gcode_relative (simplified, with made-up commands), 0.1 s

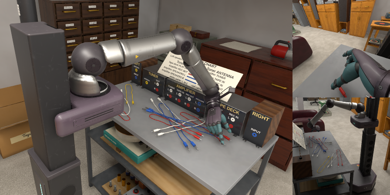R 549 -312 80, 11 -62 -78, -97 -24 5, 72, tips 15 -12 123, 15 105 124, 6 44 74, -10 40 67, -21 39 60. Base. Camera -328 -666 697, 63 63 -46, 73 -68 6

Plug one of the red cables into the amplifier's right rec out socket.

G91 G1 X5.5 Y10.4 Z-1.8 A2.5 B-1.5 C-1.5 S71.8
